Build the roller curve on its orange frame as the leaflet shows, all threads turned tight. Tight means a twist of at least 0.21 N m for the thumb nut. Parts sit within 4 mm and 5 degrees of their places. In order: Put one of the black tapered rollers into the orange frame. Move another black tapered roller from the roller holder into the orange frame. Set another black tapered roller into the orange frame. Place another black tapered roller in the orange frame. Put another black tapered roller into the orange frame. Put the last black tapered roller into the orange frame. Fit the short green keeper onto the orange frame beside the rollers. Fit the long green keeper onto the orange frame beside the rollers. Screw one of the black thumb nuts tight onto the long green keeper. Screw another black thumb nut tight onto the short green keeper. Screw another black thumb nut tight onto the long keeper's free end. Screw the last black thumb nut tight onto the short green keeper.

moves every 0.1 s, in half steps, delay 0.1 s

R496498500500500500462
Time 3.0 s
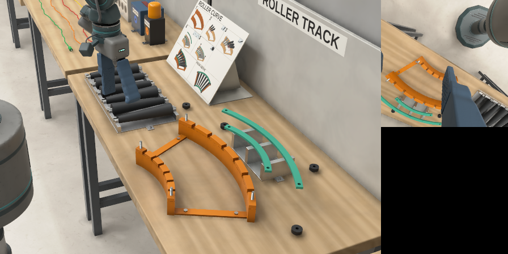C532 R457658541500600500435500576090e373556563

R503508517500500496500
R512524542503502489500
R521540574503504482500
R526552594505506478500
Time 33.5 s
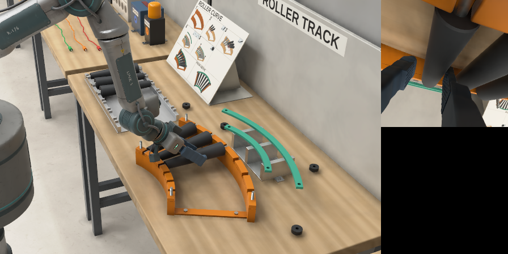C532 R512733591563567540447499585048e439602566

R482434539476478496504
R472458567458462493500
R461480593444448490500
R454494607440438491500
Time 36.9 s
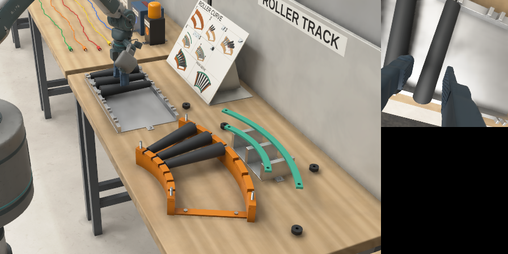C532 R446733699500600500546500411052e404605641

R497532499
R497544499
R497540502
R497530502
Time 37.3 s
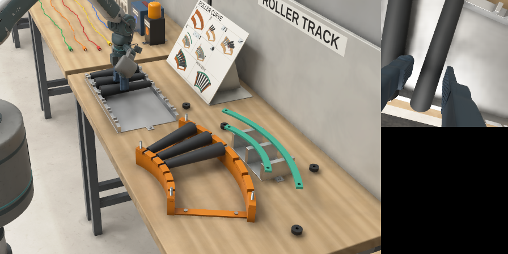C532 R445739699500600500546500411052e405609642

R497518502499500498468
R497508499
hold
hold
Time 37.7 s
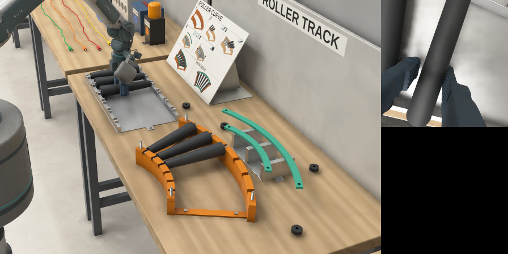C532 R445744700500600499546499411036e406613644

R501494497
R501472497
R502444496
R505418492501504502500
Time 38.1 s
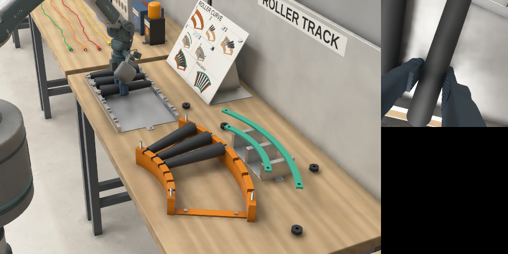C532 R445743700500600499546499411035e405612644

R512412485501510502500
R531426466498528501500
R548448444497546502500
R567472422497564502500
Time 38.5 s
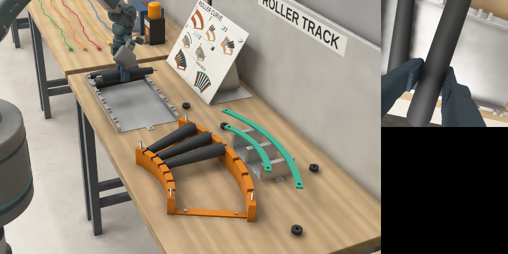C532 R448727697500600499537499407035e404602638

R576484410497574502500
R580492402497580502500
R578492399496580500500
R574492397496580500500
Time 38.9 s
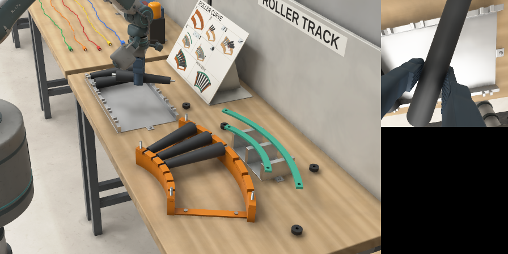C532 R463724679497600498486497401035e413599629

R573492398496580498500
R572492396496582498500
R571492394496580498500
R568492394497580499500
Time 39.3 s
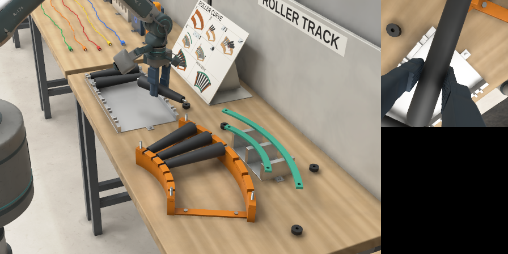C532 R479723658496600497433495426035e421598617

R565494393496580498500
R562494392496580498500
R560494389496580498500
R557492388498580497500
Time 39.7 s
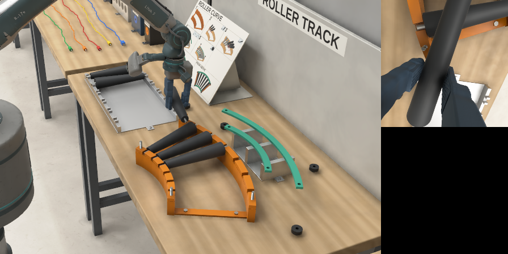C532 R493722635495600498403494475035e429599605

R556492389497580495500
R553492389497580495500
R552494387497580495500
R549494386497578495500
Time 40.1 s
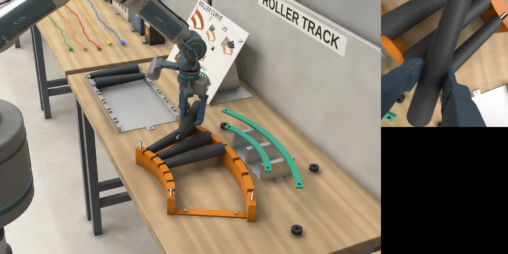C532 R505722612495600499406496534035e435600592

R546494386497578495500
R541496392497574495500
R534504400500566496500
R523522427500548496500
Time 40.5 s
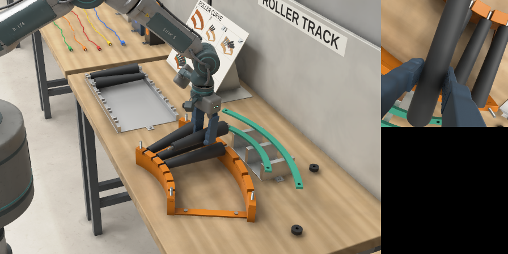C532 R515721588497600500439499579035e439603579

R513536454498530497500
R504542481498514497500
R500538496
R496522500
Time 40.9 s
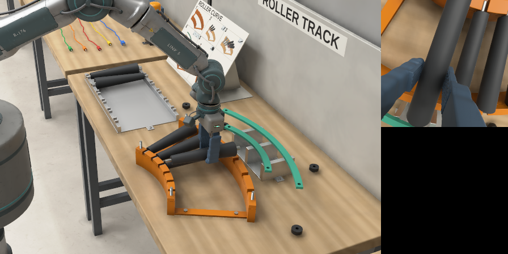C532 R520729577499600500461500592035e443608573

hold
R497494499500500500500
hold
hold
